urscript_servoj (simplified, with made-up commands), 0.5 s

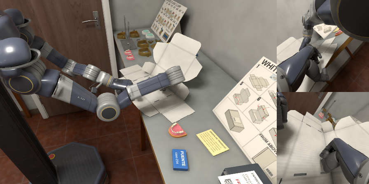R joints 20 55 -8 48 54 -92 -77, 625 -214 16, 10 17 -98, 34 92 19, 0, tips 21 44 80, 17 49 125, 6 44 74, -10 40 66, -22 39 60. L joints -9 38 -62 89 -6 -57 45, 452 -212 16, 34 -27 -90, -70 56 -43, 24, tips 17 -20 106, 16 -74 107, 6 -43 75, -10 -40 66, -22 -39 59. Torso joints 535. Base. Camera 163 -816 598, 37 69 -62, 87 -49 -3
right: servoj([0.3416, 0.9681, -0.1332, 0.8390, 0.9372, -1.6133, -1.3431])
right: rq_move(255)
right: set_thumb([0.021, 0.044, 0.080])
right: set_index([0.017, 0.049, 0.125])
right: set_middle([0.006, 0.044, 0.074])
right: set_ring([-0.010, 0.040, 0.066])
right: set_little([-0.022, 0.039, 0.060])
left: servoj([-0.1653, 0.6641, -1.0885, 1.5608, -0.1082, -0.9970, 0.7849])
left: rq_move(191)
left: set_thumb([0.017, -0.020, 0.106])
left: set_index([0.016, -0.074, 0.107])
left: set_middle([0.006, -0.043, 0.075])
left: set_ring([-0.010, -0.040, 0.066])
left: set_little([-0.022, -0.039, 0.059])
set_torso([0.535])
set_base([0.000, 0.000, 0.0000])

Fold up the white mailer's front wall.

right: servoj([0.3374, 0.9570, -0.1414, 0.8074, 0.9190, -1.5934, -1.3602])
right: set_thumb([0.021, 0.044, 0.081])
right: set_index([0.017, 0.050, 0.126])
right: set_little([-0.022, 0.038, 0.060])
left: servoj([-0.1486, 0.6882, -1.0968, 1.4412, -0.0883, -0.8765, 0.7953])
left: set_thumb([0.017, -0.019, 0.106])
left: set_little([-0.021, -0.039, 0.058])
set_torso([0.534])
set_base([0.000, 0.000, -0.0001])
